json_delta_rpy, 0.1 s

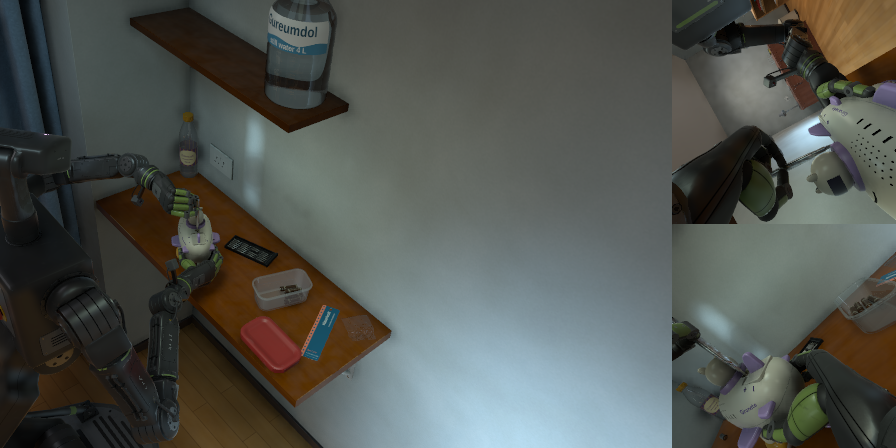R 458 17 80, 45 88 -11, 89 -46 -3, 73, tips 16 3 125, 21 92 126, 4 90 125, -12 85 121, -28 104 102. L 473 21 227, 75 -63 -19, 64 77 -3, 0, tips 16 -39 106, 19 -55 108, 7 -45 62, -10 -44 55, -22 -42 51. Base. Camera -286 -1063 1271, 61 49 -62, 71 -69 14

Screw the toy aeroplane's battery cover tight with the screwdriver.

{"right": {"grip": 0.60}, "left": {"position": {"x": -1.0, "y": -0.4, "z": -0.1}, "rotation": {"roll": -0.2, "pitch": 0.1, "yaw": -4.9}}}
